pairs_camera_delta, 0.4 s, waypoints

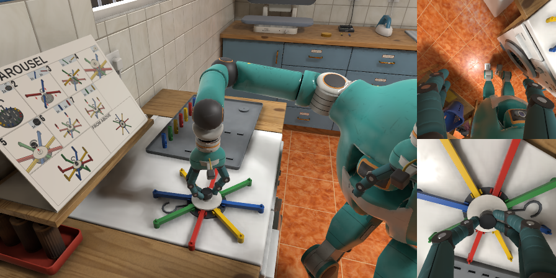R -3 141 786, -1 84 54, -99 8 -13, 22, tips 0 -20 145, 12 19 146, -12 20 146. L 328 133 503, 1 84 54, -52 -46 72, 126, tips 0 75 145, 12 -74 147, -12 -74 147. Base. Camera 589, -1 -84 -54

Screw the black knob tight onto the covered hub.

R: position x=+0 y=+2 z=+1 rotation rx=-0.2 ry=+45.1 rz=+28.5 grip=-16 thumb thumb_x=+0 thumb_y=+10 thumb_z=-4 index index_x=+0 index_y=-9 index_z=-3 middle middle_x=+0 middle_y=-9 middle_z=-3 | L: position x=+0 y=+0 z=+0 | base forward=+0 left=+0 turn_left=+0.0
